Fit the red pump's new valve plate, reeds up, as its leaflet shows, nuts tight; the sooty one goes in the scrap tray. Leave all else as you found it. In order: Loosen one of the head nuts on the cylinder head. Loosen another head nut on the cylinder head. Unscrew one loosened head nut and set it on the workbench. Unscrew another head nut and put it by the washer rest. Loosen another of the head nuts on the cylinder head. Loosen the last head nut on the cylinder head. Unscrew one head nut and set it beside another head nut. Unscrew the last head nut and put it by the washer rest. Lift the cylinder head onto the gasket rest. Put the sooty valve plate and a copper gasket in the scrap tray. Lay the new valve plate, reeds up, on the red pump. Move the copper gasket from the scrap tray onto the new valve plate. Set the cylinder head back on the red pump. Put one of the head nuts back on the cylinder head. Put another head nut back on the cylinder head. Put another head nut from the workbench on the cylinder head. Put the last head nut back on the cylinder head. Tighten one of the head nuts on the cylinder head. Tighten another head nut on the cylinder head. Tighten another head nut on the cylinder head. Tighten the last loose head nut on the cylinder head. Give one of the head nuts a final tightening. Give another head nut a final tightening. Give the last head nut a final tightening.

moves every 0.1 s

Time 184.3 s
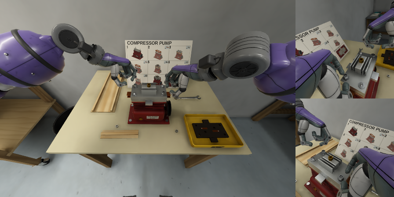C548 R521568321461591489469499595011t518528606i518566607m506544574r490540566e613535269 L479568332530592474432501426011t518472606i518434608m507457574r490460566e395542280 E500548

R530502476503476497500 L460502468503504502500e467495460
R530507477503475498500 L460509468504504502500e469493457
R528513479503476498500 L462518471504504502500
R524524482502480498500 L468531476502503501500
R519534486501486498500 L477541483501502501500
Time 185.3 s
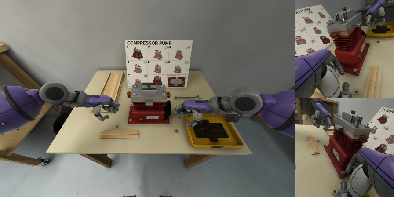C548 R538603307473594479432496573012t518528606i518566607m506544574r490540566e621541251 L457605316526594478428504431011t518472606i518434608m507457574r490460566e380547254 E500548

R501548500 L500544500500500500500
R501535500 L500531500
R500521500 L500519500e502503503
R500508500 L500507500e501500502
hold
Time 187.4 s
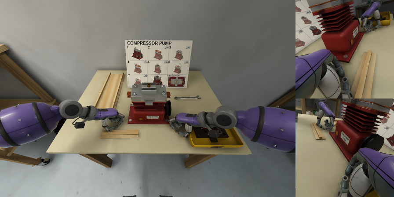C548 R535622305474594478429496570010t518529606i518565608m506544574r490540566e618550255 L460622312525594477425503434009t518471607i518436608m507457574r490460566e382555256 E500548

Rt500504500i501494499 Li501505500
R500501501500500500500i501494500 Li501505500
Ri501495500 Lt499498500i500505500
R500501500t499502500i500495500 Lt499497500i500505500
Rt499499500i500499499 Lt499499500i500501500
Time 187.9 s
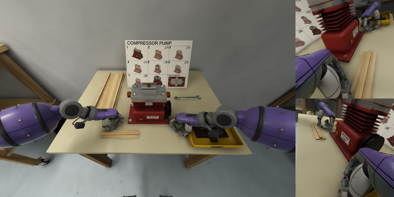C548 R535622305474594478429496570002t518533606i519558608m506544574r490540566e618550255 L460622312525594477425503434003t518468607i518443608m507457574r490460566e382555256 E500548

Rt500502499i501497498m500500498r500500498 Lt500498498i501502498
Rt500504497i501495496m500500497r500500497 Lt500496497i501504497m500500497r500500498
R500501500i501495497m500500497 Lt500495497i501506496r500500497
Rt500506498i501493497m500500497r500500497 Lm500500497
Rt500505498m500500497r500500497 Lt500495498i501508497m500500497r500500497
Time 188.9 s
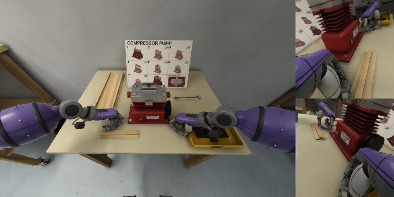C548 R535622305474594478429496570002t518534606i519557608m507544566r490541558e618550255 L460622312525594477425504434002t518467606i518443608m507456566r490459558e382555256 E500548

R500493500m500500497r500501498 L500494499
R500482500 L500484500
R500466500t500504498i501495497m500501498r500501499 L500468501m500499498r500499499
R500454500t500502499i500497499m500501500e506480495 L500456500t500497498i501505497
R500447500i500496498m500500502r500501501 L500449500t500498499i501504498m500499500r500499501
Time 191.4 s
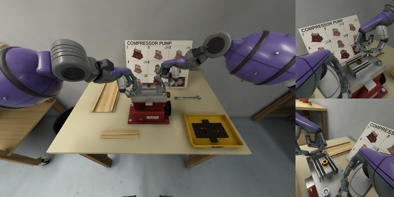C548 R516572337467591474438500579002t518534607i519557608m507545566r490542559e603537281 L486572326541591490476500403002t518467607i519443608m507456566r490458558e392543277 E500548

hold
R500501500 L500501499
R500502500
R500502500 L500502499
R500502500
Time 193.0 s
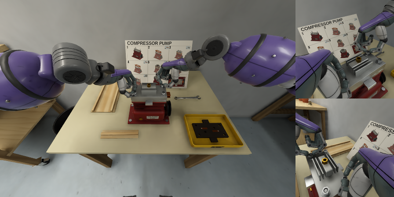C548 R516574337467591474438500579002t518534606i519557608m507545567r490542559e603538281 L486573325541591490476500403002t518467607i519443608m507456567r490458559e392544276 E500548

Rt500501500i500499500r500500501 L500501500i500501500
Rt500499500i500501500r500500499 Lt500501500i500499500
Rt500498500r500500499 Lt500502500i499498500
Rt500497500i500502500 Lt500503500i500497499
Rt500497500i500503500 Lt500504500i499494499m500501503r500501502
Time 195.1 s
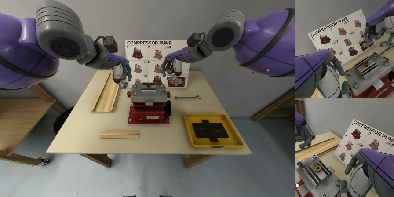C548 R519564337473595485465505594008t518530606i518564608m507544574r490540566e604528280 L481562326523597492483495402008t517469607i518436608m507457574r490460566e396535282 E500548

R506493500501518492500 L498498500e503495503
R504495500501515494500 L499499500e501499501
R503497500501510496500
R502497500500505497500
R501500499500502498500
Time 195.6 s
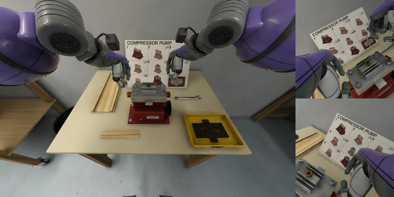C548 R522562337479598492488505599008t518530606i518564608m507544574r490540566e602524282 L480562326520598492483495402008t517469607i518436608m507457574r490460566e396533283 E500548

R500500500
hold
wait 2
Lt501503504i499496506
Lt501513513i497483515
Lt500529518i497468517
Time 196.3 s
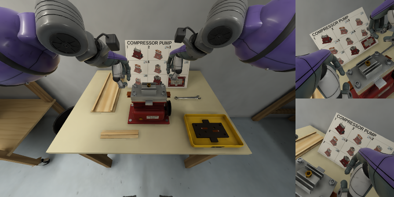C548 R522562337480598493488505599008t518530606i518564608m507544574r490540566e602523282 L480562326520598492483495402015t518473611i516431615m507456574r490460566e396533283 E500548

Lt499535513i499464509
hold
Lt498515499
Lt498507498
hold
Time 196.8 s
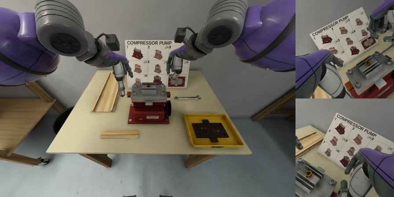C548 R522562337480598493488505599008t518530606i518564608m507544574r490540566e602523282 L480562326520598492483495402069t516510624i515395624m507456574r490460566e396533283 E500548

hold
Rt500497504i499504505
Rt500487514i497517515
Rt500471518i497532516
Rt499467513i499536509
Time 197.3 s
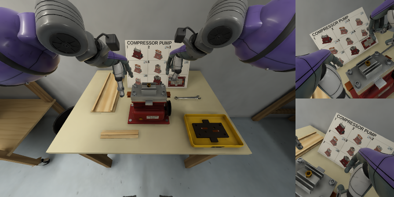C548 R522562337480598493488505599030t518518620i515581623m507544574r490540566e602523282 L480562326520598492483495402071t515512623i515395624m507456574r490460566e396533283 E500548

Rt498474505
Rt498485499
Rt498492498i500502499
hold
Rt499504501i500498501 Lt500493501i500502501
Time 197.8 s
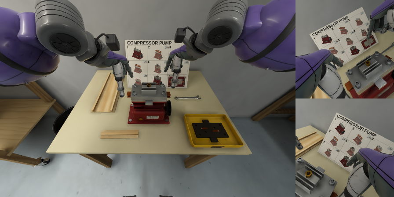C548 R522562337480598493488505599069t515489623i515603625m507544574r490540566e602523282 L480562326520598492483495402071t515512623i515395624m507456574r490460566e396533283 E500548

Rt500512501i500494501 Lt500488501i500508501
Rt500516501i500490500 Lt500485501i500511501
Ri500488500 Lt500487500i500512500
Rt500510500i500490500 Lt500488500i500513500
Rt500512500i500488500 Lt500486500i500514500
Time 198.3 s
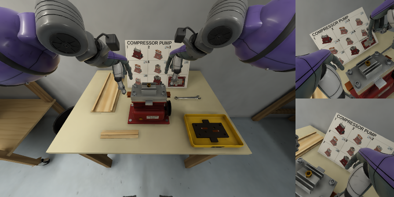C548 R522562337480598493488505599046t515505624i515589625m507544574r490540566e602523282 L480562326520598492483495402045t515494624i515410625m507456574r490460566e396533283 E500548

Rt500514500i500488500 Lt500485500i500514500
Rt500511500i500489500 Lt500487500i500513500
Rt500509500i500488500 Lt500491500i500512500
Rt500508500i500488500 Lt500492500i500511500
Rt500509500i500487500 Lt500492500i500511500
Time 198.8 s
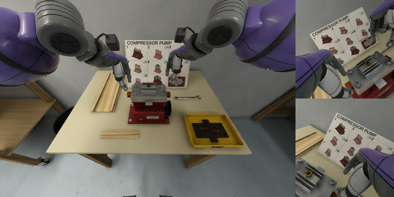C548 R522562337480598493488505599020t515522625i515571626m507544574r490540566e602523282 L480562326520598492483495402018t515476624i515430625m507456574r490460566e396533283 E500548

Rt500510500i500494500 Li500507500
Rt500506500i500494500 Lt501494498i501507498m500500499r500500499
Rt500504500 Lt500499500i500501500m499500500r500501500
Rt500502499i500495499
Rt501509497i502490497m500500499r500500499 Lt500490498i501509498m500500499r500500499
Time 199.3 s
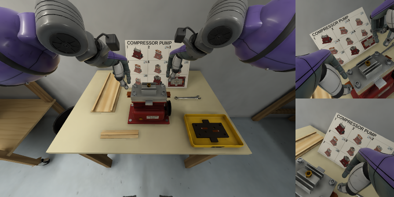C548 R522562337480598493488505599006t515531625i515561626m507544574r490540566e602523282 L480562326520598492483495402008t515470624i516438625m506457574r490460566e396533283 E500548

Rt500502500i500499500m500500501r500500501 Lt499500500i499500500m500500501r500499500
Ri500502501 Lt500496499i500503499
Rr500500501 Lt501489497i501509497m500500498r500500498
Lt500499500i500500501m500499500r500500501
Lt501493498i501506498m500500498r500500499
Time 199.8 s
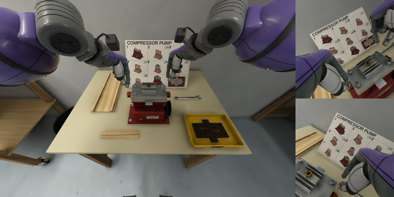C548 R522562337480598493488505599004t515533625i516560626m507544575r490540566e602523282 L480562326520598492483495402000t516460622i517446623m506456573r490460564e396533283 E500548

Lt499507502i499493502m500500502r500500502
R500502500 L500502500
R498509500 L502510499500499500500
R496518500499499500500 L503518498t500503501
R496521500 L504521498500499501500
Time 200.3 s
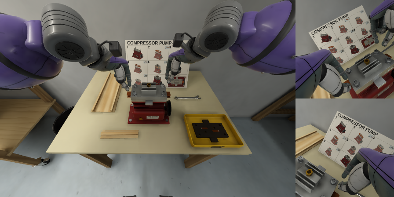C548 R521565337480598492488506599004t515533625i516560626m507544575r490540566e601525283 L481565326520598492484495401003t515466624i516440625m506456575r490460566e397535283 E500548

R497519501500499500500 L502519498
R496511505 L502512493
R492504510 L502504488
R484500508 L511500488
R479500500 L520500495
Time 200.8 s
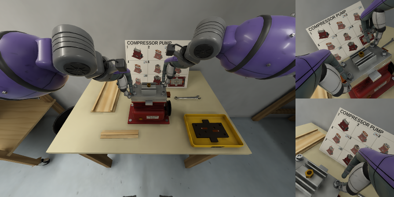C548 R518571340481598492487506599006t510531625i516560626m507544575r490540566e598528286 L483571322519598492486495401006t515467624i515437626m506456575r490460566e397538283 E500548

R484500485 L520501509
R494500474t513505500 L512501520i501510499e511498510
R510500482t513507500 L492500519
R520500496t503502500 L480499509i500501500
R518501514t499500500 L481500493500499500500t496493499
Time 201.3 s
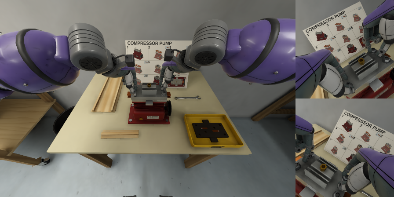C548 R517571334480598493486505599007t518534625i517569628m507544575r490540566e601528284 L485571328519598491485494401012t520475626i516441626m506456575r490460566e400538286 E500548

R508501524i499490498e496499504 L491499480t494490498
R489500518t498499500i499494498e485496513 L508499479t499496499i500499500
R479499504500500500500i499499499 L518499490t500500499
R485500487i500501500 L520500508t501501500
R497500477t511510499 L513502521i501510498
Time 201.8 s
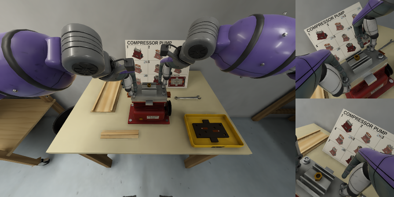C548 R514570338480598491486506599009t511528625i516560625m507544575r490540566e597527287 L487571323519598492486495401006t515466624i515435626m506456575r490460566e401538287 E500548

R513500482 L495501520i501506499
R520500496t501502500 L481500509i500501500e485497488
R516502513t499500500i499493498 L480500493t496494499
R504501523t499499500i500488497 L490499480t493489498
R488500518t499499500 L507500479t498495499
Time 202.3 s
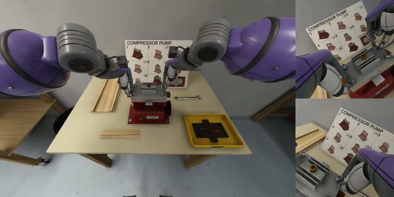C548 R519571338480598492486506599003t515533624i516560625m507544575r490540566e600528284 L482571324519598492485495401004t515467625i516440625m506456575r490460566e397537283 E500548

R479500504i500499500e484495513 L518500491t500499500
R484500486t505503500i500502501 L520500508
R495500475t513507500 L514502520i501508498
R512501482t509508499 L494501520t500501500i501506499
R520500496t502502500 L481500510i500501500
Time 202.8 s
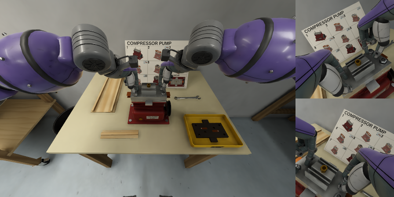C548 R515571333480598492486505599006t516534624i516565627m507544575r490540566e599528285 L487572328519598491485494401009t518472626i516440625m506456575r490460566e402538287 E500548

R517501514t499500500i500495499 L480500493t496494498
R507502524i500489498 L491499480t494489497i500499500
R489500517t498499500i499494499 L508499480t499496499
R479499504i499499500 L518500491t500499500
R485500487e494496505 L520501508t501501501e516498515
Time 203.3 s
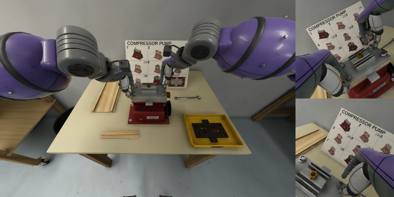C548 R515571340481598491487506599012t507525625i516559626m507544575r490540566e597529287 L485571323519598493486495401007t514466624i514431627m506456575r490460566e400539285 E500548

R497500477t510510499i500501500 L513502520i502510498
R513500482 L494501519i501506498
R520499496t501502500 L481500509i500501500
R516501514t499499500i500493498 L480500493t496494498
R505501523i500488497 L490499481t493490498i499498501
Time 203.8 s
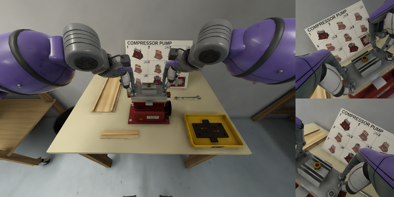C548 R519571336480598492487505599005t516534624i515564626m507544575r490540566e601528283 L483571327519598492485494401007t516470625i516440625m506456575r490460566e398538284 E500548

R488500517 L507499480
R479500504i500499500 L518500491t500499500
R484501487t505504500i500501501e494496505 L520501508t501501500
R497501477t511509500 L513502520i502510498
R513500482t506508499i500501500 L494501520i501507498e499498499
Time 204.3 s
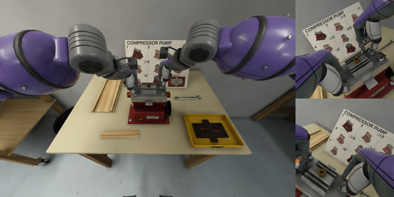C548 R514571335480598492487506599005t515532625i516560626m507544575r490540566e598527286 L488571326519598491485494401005t515468625i516440625m506456575r490460566e402538288 E500548

R520499496t501502500 L481500509e485496488
R517501514t499500500 L481500493i500499500
R507502524i499489498 L491500480t494490498
R488500517i500494499 L508499480t498496499
R479500504i500499500 L518500491t500499500
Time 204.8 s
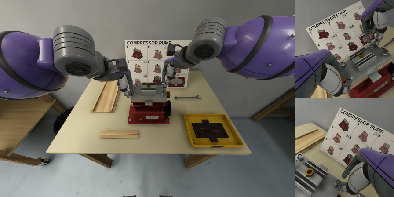C548 R518571340480598491487506599006t510531625i516560625m507544575r490540566e598528286 L483571323519598492486495401006t514466624i515435626m506456575r490460566e397537284 E500548

R484500486 L519501508
R495500475t513506499 L511502520i502510498
R510500482t511507498e514498488 L493501520i500505499
R519501496t502502499e516499486 L481500510i500501500
R517502514t498499501e507500494 L481500493
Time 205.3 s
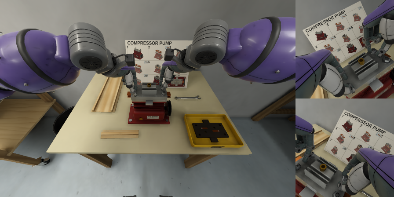C548 R517570334479598492486505599007t518535623i517569627m507544575r490540566e601528284 L485571328520598491485494401012t521475626i516441625m506456575r490460566e400538286 E500548

R508502524i499490498e494500505 L491500480t493489498i500499501
R489500518i500494498e485499513 L507499479t498495499
R479500503i500499500e484498513 L518499491t500499500
R484500486t505504499 L519501508i501505499
R495501475t513507500 L511503520t501502500i502510497
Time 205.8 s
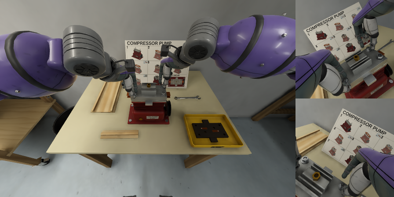C548 R514571338480598491486506599009t508528625i516560625m507544575r490540566e597527287 L487571324519598492486495401005t515466624i515436627m506456575r490460566e401538287 E500548

R511501482t511508499 L493502520t500501500i501506498
R520500496t502502500 L481500510
R517502514t499499500 L481500493i500499500
R508502524i499489497 L491499480t493489498i499498501e486496488
R489500517 L508500480t498496499
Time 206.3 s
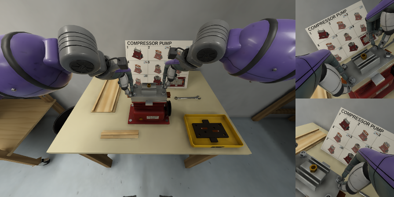C548 R519571338480598491486506599004t516533625i516561626m507544575r490540566e600529284 L482571324520598492485495401004t515467625i516441625m506456575r490460566e397538283 E500548

R479499504i500499500e485497513 L518500490t500499500
R484500487t503505499i500501500e494496505 L520501508t501501500
R497500477t508511499e506497495 L513502520i501510498
R513500483t503505499i500501500 L495501519i501506498
R521500495t501501500 L481501510
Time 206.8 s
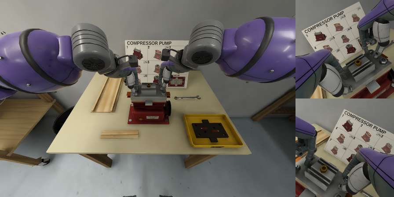C548 R515571334480598492486505599006t515534624i516566626m507544575r490540566e599527285 L487571328519598491485494401008t519472625i516441625m506456575r490460566e402538287 E500548

R521502507i500494499 L478501500t496494499i500499500
R514503512t499499500i500488498 L484501493t492492499
R505501511i500493499 L494500492t496494499
Ri500499500 L498500496t499499499
Ri500501500 Lt500501500
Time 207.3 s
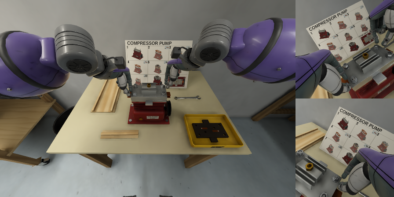C548 R521571337480598492487506599003t515533624i516558625m507544575r490540566e602528283 L481571326519598492485495401002t514466624i516440625m506456575r490460566e397538283 E500548

hold
R499500501 L500500499
R494500506i500501500 L502499493
R489500510501500500500 L505499487
R487500508 L508500489
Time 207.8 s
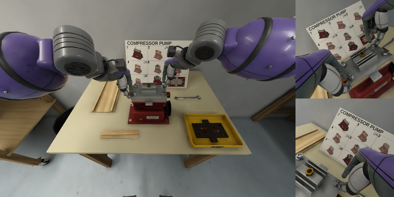C548 R518571340480598492487505599005t513532624i516560625m507544575r490540566e600528285 L482571323519598492486495401004t515467625i515439625m506456575r490460566e397538283 E500548

R487500503 L511500494
R486500499t505502500 L516500496500501499500
R486501496500499501500t510504500 L520501498500503498500
R492502484500492501500t514506500 L522501509500510498500
R502505474500487501500t516506501e513501489 L519503519499517499500i501506499
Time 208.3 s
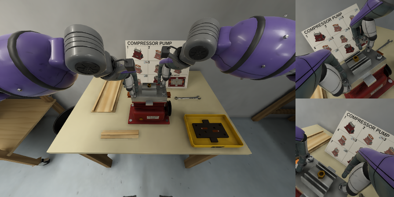C548 R514571336481598491479505598004t515533624i516560625m507544575r490540566e597528287 L488571325519598491479495402005t515467625i515437626m506456575r490460566e401538286 E500548

R510502482500490501500t508504500e517499486 L502503520499512500500i501507499e500499500
R511499494500496500500t500499500 L491499511500505499500i500501500
R514500502t497498500 L486499507t497495499
R516502506499499499500i499493498 L485501504500501500500t493493498
R511502518499494499500i499491498 L487502493500507500500t492491498i500499500
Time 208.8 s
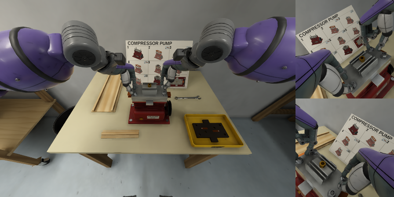C548 R519570335481598490471504595005t516533624i516563626m507544575r490540566e603528282 L484571329519598488470494405005t515468625i516440625m506456575r490460566e399538284 E500548

R500505525499488499500i498493498 L493502482500513500500t496494498
R489504517499490500500i499497500 L500500482500511500500t500499500
R486499505500496500500i500501500 L505500488500505500500t502502500
R486499496i500502501 L512500491
R488500492500499500500t507507500i499503501 L515501493500502500500i501509499
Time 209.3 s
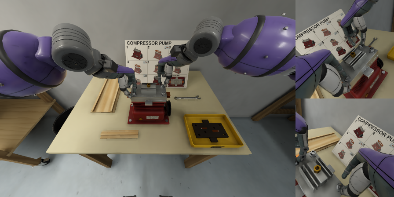C548 R514571340483598487460505591010t504527624i516559625m507544575r490540566e598529286 L485571322517598487459495409008t515466624i514430627m506456575r490460566e395538281 E500548

R496501483500492501500t512509500 L516501505499508500500i502513498
R505501476500486501500t516510500i500501500 L510501519499513500500i502512497
R511501485500490500500t511509499 L503500520500511499500i501505499
R513500498t500501500 L496500513i500498500
R514501505500500500500t497498500e506498494 L490501510i499496501
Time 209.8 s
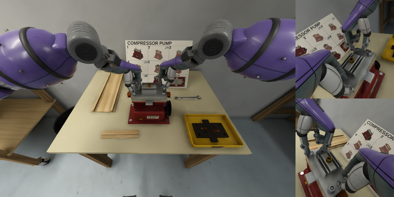C548 R517571334484598485447505585004t519536624i516566627m507544575r490540566e602530283 L488571328515598484446495416008t521472625i516442625m506456575r490460566e400539286 E500548

R515501509t495497500i499494499e506497494 L487501509t494493499e493496494
R513501515i499491498 L486503503t492493499
R509501518t499499500i500486497 L487503495500500501500t493496500
R501500511i501492498 L491500493t499500500
R499499504i499500500 Lt502502500
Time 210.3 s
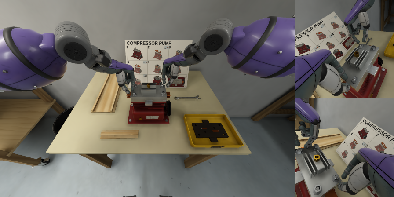C548 R520571339485598485448505585002t515533624i516557625m507544575r490540566e602530283 L481571328515598485446495416002t513465624i516440625m506456575r490460566e395538281 E500548

Ri499503501 L499500500
R501500501500500500500
hold
Ri500501500
R500500499 L499500500500499500500
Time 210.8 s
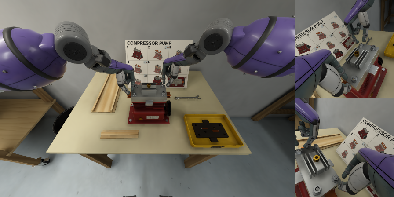C548 R520571340485598485448505585003t515533624i516560626m507544575r490540566e602529283 L481571328515598484446495416004t515467624i516440625m506456575r490460566e395538281 E500548

R503499497500502500500 L497499502500497500500
R505498493500506500500 L496498504500495500500
R503496487500511500500 L497495508500490500500
R500494482500515500500 L499493512500485500500
R499492478500518500500 L501492515500481500500
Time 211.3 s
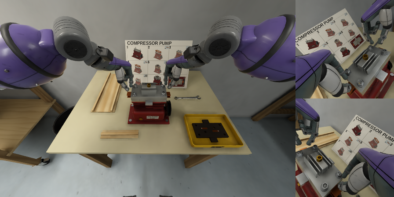C548 R521569334482598488464505593003t515533624i516560625m507544575r490540566e605528280 L480569332518598487462495408004t515467624i516440625m506456575r490460566e396537282 E500548

R498492477500519500500 L502493515500480500500
R498495480499517500500 L502495513500482500500
R498498485499514499500 L502498510500486500500
R499505491499508499500e498497502 L501505506500492500500
R499511495500503500500 L500510503
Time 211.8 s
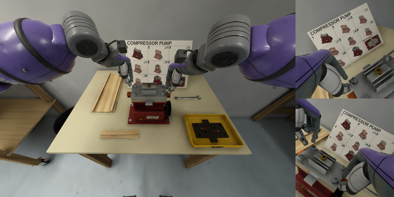C548 R521569326480598492487505599003t515533624i516560625m507544575r490540566e605526279 L481569337520598491485494401004t515467624i516440625m506456575r490460566e400536286 E500548

R500509498 L500509501
R500503499
hold
L500500500
R499501501 L500500499
R497502507 L501502494
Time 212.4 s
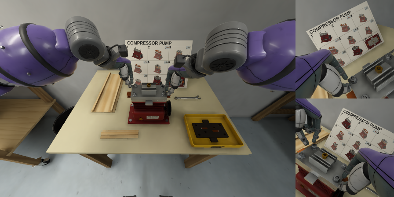C548 R520570326480598492487505599003t515533624i516560625m507544575r490540566e605527279 L481570337520598492485494401004t515467624i516440625m506456575r490460566e400538286 E500548

R493503511 L503503489501499501500
R484502508499500500500 L512502489e505497505
R479500500 L520500495500500500500
R484500486500500500500 L520501509
R495500475t513506500e501496498 L517502520
